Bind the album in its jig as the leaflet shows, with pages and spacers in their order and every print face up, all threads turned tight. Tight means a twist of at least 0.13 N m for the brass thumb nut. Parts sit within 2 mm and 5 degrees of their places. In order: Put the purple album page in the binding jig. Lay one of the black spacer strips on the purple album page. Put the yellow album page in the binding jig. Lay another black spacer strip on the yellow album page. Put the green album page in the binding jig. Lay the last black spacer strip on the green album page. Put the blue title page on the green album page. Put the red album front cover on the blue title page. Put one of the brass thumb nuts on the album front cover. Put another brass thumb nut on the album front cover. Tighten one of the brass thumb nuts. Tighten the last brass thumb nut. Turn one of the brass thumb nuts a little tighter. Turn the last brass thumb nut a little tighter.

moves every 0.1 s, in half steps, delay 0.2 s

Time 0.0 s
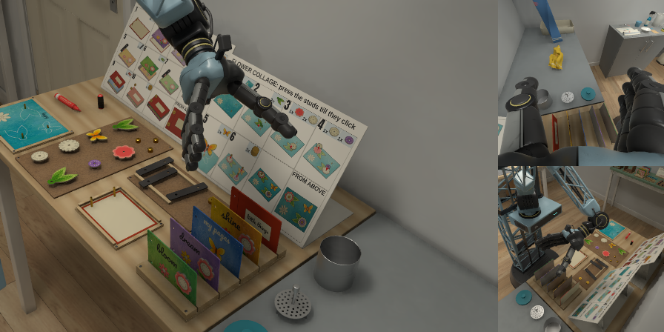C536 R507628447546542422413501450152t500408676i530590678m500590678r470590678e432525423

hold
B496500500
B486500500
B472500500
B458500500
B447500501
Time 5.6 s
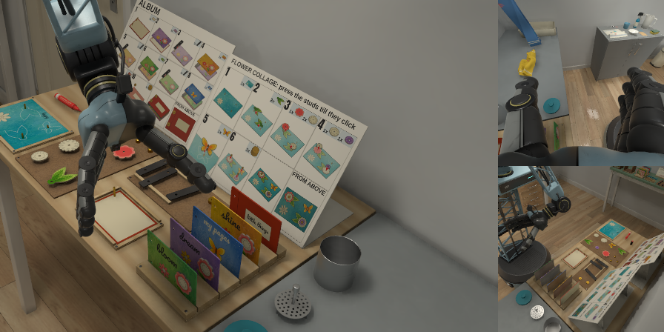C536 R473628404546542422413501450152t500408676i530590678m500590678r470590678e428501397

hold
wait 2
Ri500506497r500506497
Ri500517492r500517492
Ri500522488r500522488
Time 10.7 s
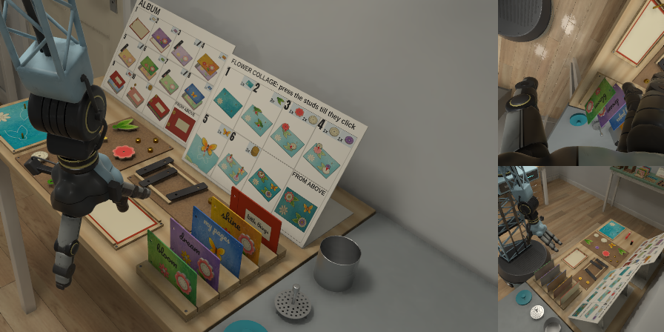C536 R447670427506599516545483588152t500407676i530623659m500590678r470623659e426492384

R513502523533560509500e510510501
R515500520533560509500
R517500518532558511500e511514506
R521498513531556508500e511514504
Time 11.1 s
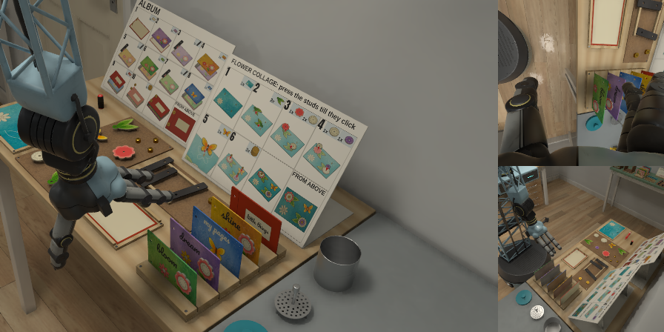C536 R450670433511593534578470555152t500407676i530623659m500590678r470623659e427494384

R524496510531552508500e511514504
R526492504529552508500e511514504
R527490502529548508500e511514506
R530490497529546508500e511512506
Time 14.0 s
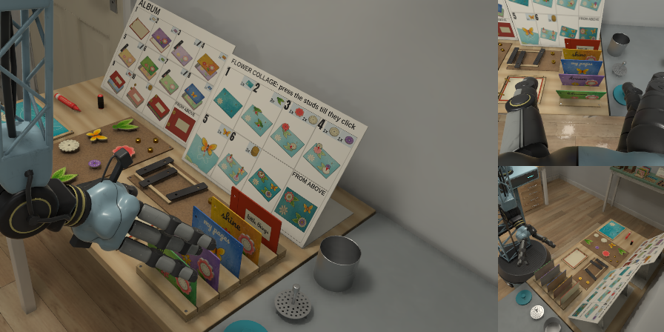C536 R475662428559557557569500428152t500407676i530623659m500590678r470623659e438508389

R541576535e536576531
R541556537
R533538534
R525526525
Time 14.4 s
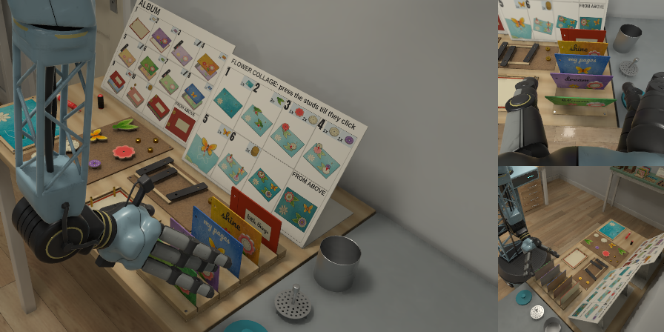C536 R483678435558557558570501429152t500407676i530623659m500590678r470623659e446524394

R515512513
R504504506
hold
hold
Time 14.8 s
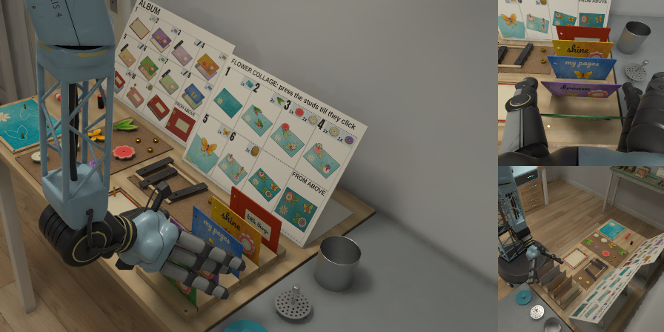C536 R488683440558557558570501429152t500407676i530623659m500590678r470623659e447527396

Rt500502500i500502498m500499500r500502498
Rt500505500m500495500
Rt500508500m500492500
Rt500504500m500496500
Rt500504500m500496500
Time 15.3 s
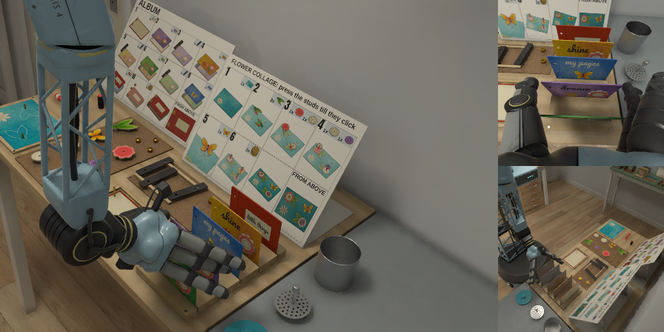C536 R488683440559557558570500429152t500411676i530622659m500587679r470622659e447527396

Rt500499500m500499500
Rt500502501i500501499m500493502r500501499
Rt500505502i500496503m500490503r500496503
Ri500492506m500491502r500492506
Rt500507502i500492507r500491507
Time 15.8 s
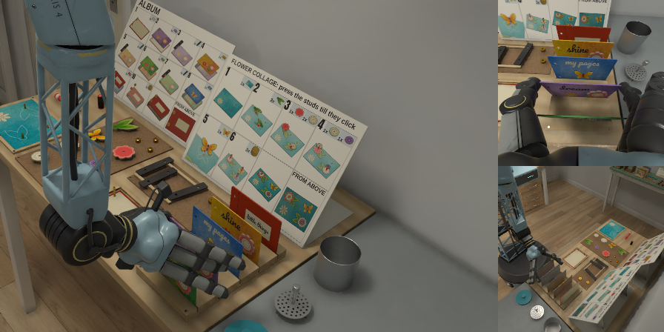C536 R488683440559557558570500429145t500414676i530620661m500582679r470620661e447527396

Ri500495504r500495504
Ri500498501r500497502
Ri500497502m500492502
hold
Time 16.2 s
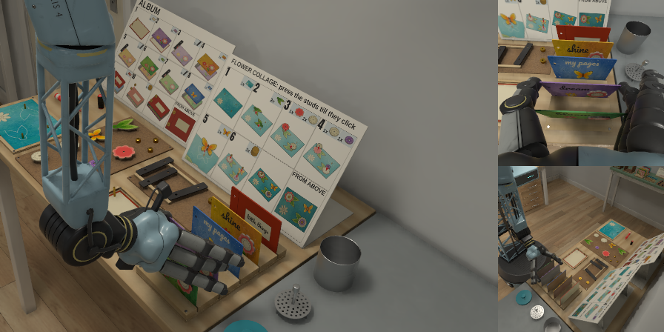C536 R488683440558557558570500429144t500415677i530609669m500582678r470609669e447527396

R500490500t500509502i500497502m500485503r500498501
R501474498t500512503m500481504r500497502
R500452500m500480504r500496502
R495436503497500501500t500512503i500498501m500479504r500496502
R480438521495500503500r500497502
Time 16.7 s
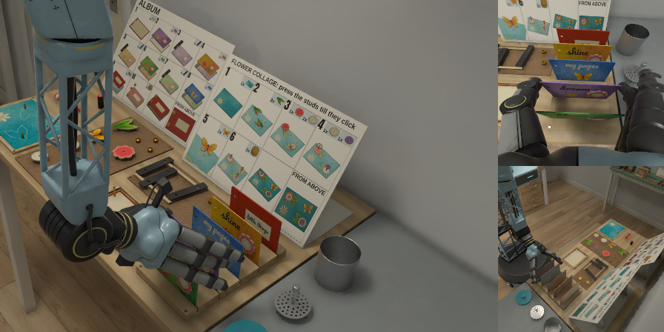C536 R488678440559557558570500429143t500415677i530607671m500581679r470607671e445523395

R455454546491500508500t500513503i500498501r500495502e444438534
R435476569490500511500i500497501e439450558
R425488581487500513500i500497502r500497501e435460569
R421494581487500513500i500497502r500496502e433466570
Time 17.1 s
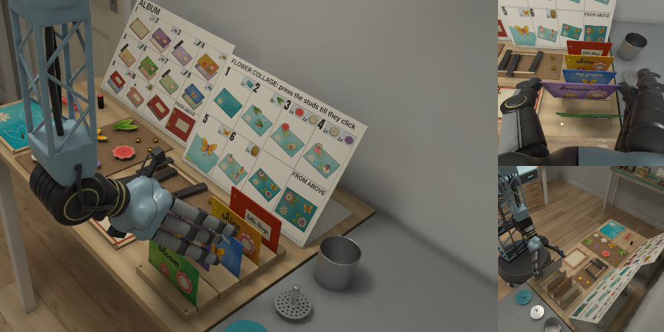C536 R480669448556562555570500429142t500416676i530604672m500581679r470600674e435510400

R421494581487500513500i500496502r500495502e431468570
R428498577482500517500i500499500
R440506573473500525500
R457514561467500531500i500499500
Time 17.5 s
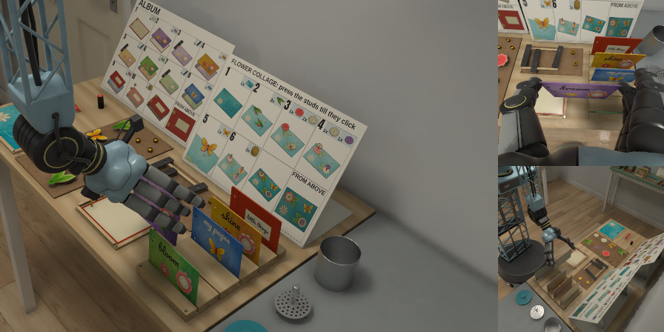C536 R465668463549572548570500429142t500416676i530600675m500581679r470595676e421504414

R475518544466500533500i500497501
R489518534465500535500
R496520526463502534500i500496502
R495522528463502534500
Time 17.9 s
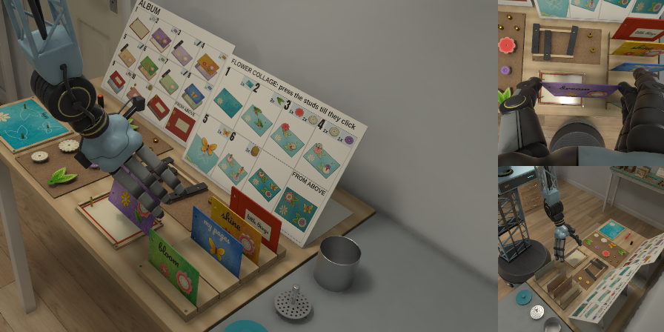C536 R458672473532590530570500428142t500416676i530598675m500581679r470595676e410501423

R494522530463500534500
R498522527463500534500
R500524525461500536500e504572558
R498526527461500536500
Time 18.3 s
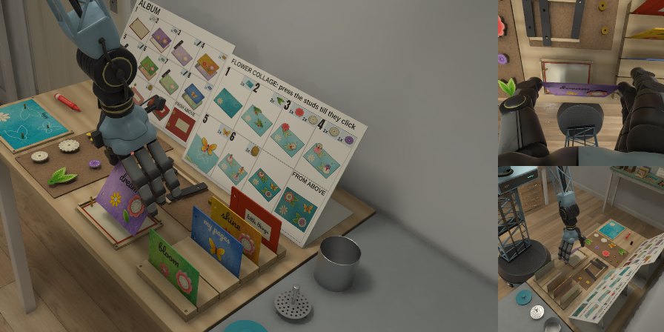C536 R456677479509599507569499428142t500416676i530595676m500581679r470595676e405508436

R499528529461500536500
R499528527463502534500
R498528525464502532500e539620536
R499528523467500531500e544628527
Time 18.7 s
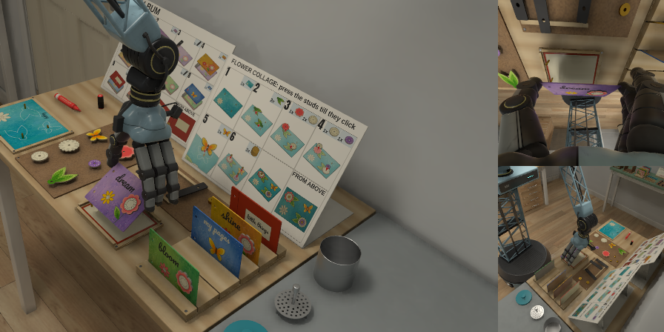C536 R454682484484597481569497428142t500416676i530595676m500581679r470595676e409527446

R499528521469500530500
R500526519472500529500
R499522515478500522500
R502516507485500514500
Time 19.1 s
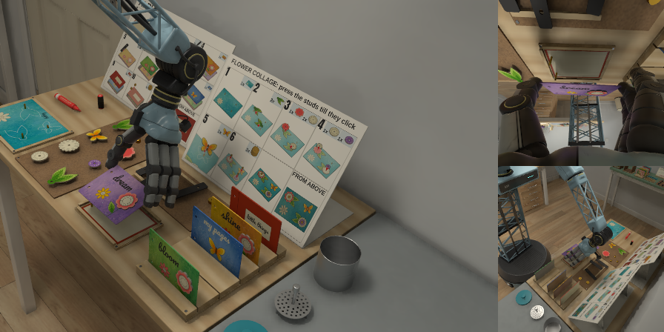C536 R453686489465585461570496429142t500416676i530595676m500581679r470595676e416552452

R501510503491500508500
R502506501494500504500
hold
R501502498
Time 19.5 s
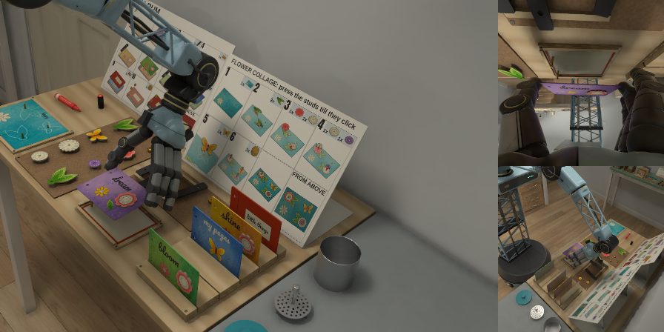C536 R453688490459579455570495429142t500416676i530595676m500581679r470595676e418565453

hold
hold
hold
R500500500
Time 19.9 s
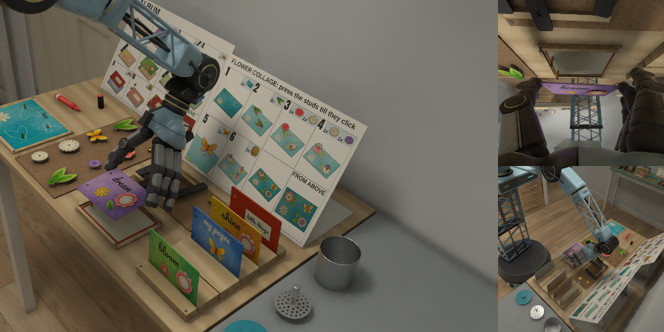C536 R453689490459579454570495429142t500416676i530595676m500581679r470595676e418565453

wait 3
R504520501501502503500
R505540504
R506546502501502503500
R503534503
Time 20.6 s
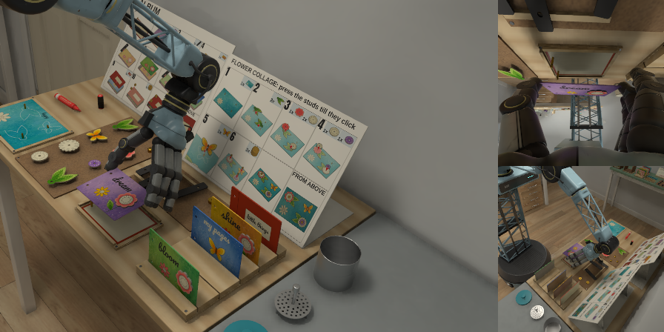C536 R453691490458579455570496428142t500416676i530595676m500581679r470595676e419570452

R502522501502502501500
R501516498
R500512500
R498512499
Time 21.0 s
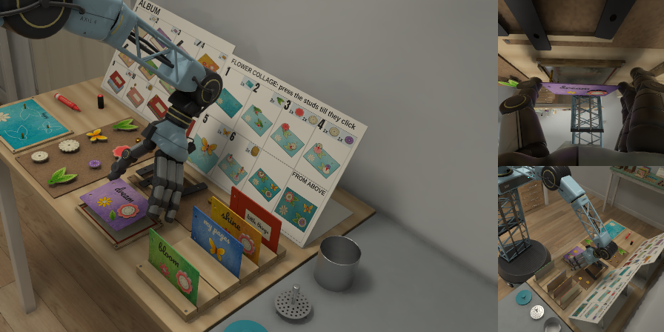C536 R454698490457579456569497428142t500416676i530595676m500581679r470595676e420576452

R500514500
R500514500
R500508500
hold
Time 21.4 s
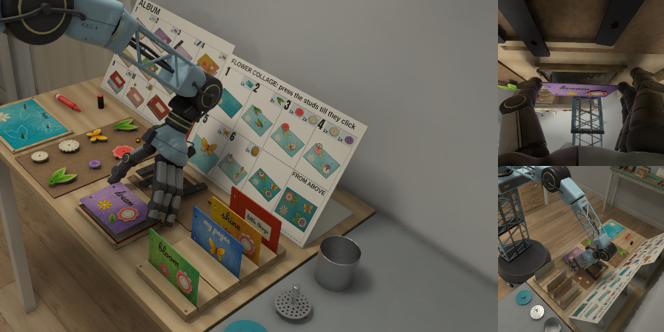C536 R454700490457579456569498428142t500416676i530595676m500581679r470595676e420578452

hold
hold
hold
hold
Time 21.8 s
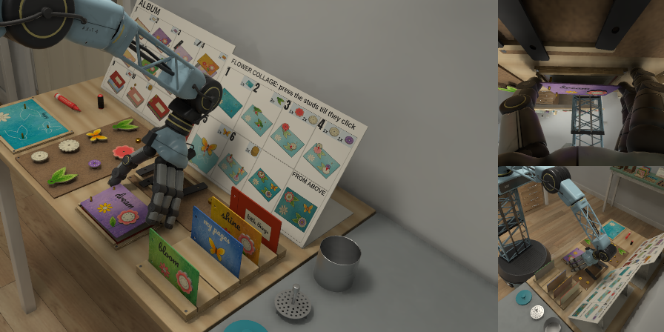C536 R454701490457579456569498428142t500416676i530595676m500581679r470595676e420578452

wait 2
R500498500497500501500
hold
R500500500
hold
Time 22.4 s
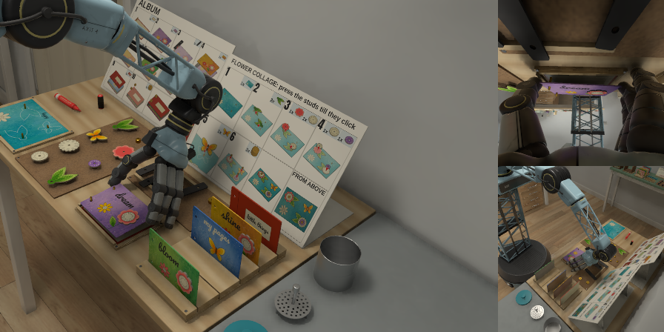C536 R454701490456578455569497428142t500416676i530595676m500581679r470595676e420579452

R500502500
hold
hold
hold
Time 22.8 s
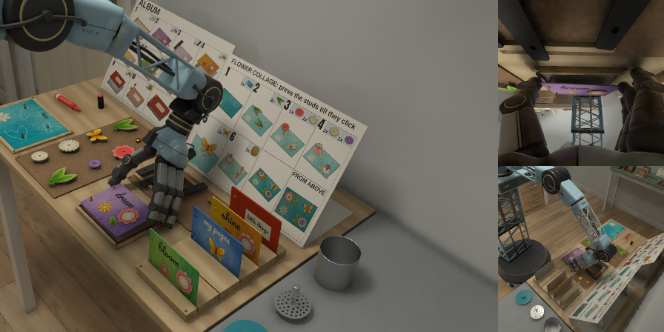C536 R454701490456578455569497428142t500416676i530595676m500581679r470595676e420580452

hold
hold
Rt500506502m500490502
Rt500499500m500500501
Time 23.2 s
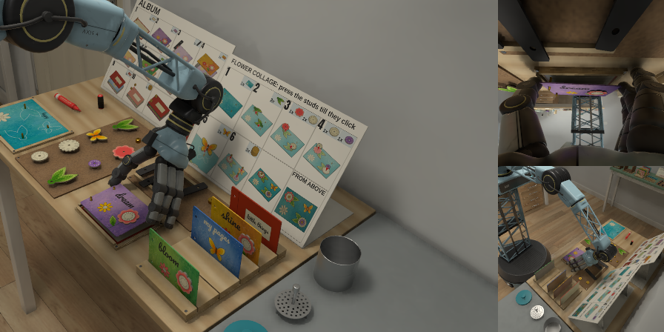C536 R454701490456578455569497428142t500416676i530595676m500581679r470595676e420580452

Rm500501500
hold
Rt500500501m500501500
Rt500499500
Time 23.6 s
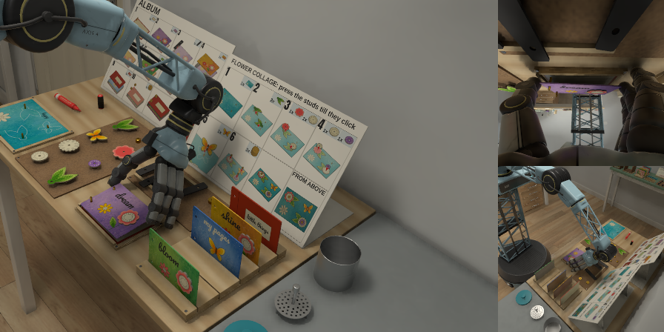C536 R454701490456578455569497428146t500414676i530595676m500583678r470595676e420580452

Rt500496500m500504500
Ri500504498r500504498
Ri500516491m500503500r500515492
Rt500499500i500522486m500502500r500517491
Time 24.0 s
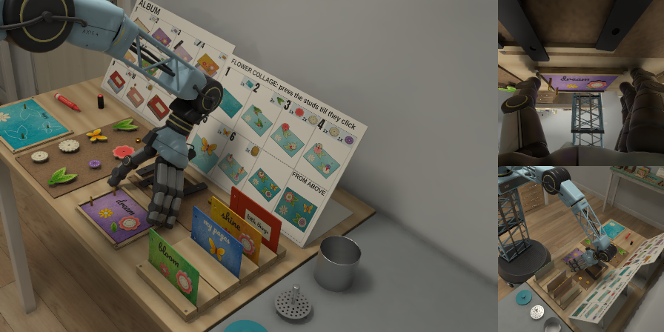C536 R454701490456578455569497428152t500411676i530595676m500586678r470595676e420580452

Ri500522486r500516490
Ri500515489r500515490
Ri500509493r500513490
Rt500499500r500510492
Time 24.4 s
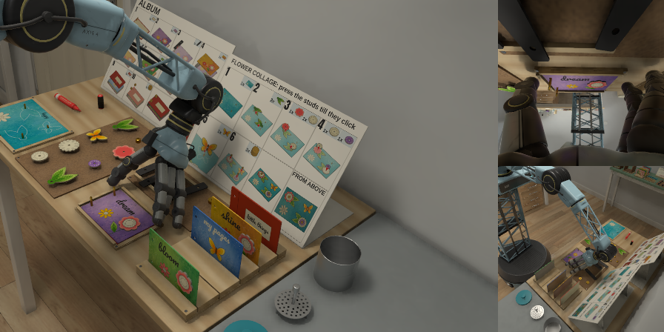C536 R454701490456578455569497428152t500409676i530621661m500589678r470614665e420580452

Ri500505496
R500496500t500501500m500499500
R500482500t500505500i500502498m500495500
R500466500t500509500m500492500
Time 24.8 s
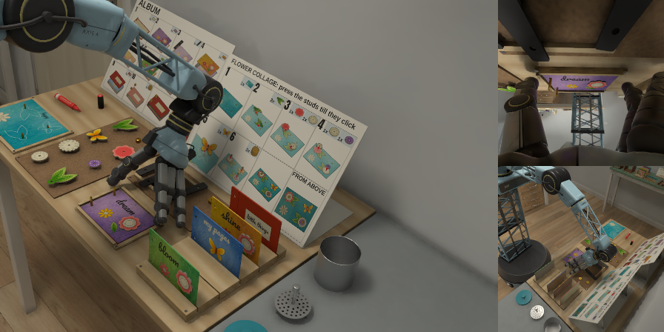C536 R454701490456578455569497428152t500409676i530624658m500589678r470621660e420580452

R500454500t500511500m500490500
R500452500t500510499m500490499
R507464504503500497500t500508499m500489499
R515478507506500494500t500507499m500489499
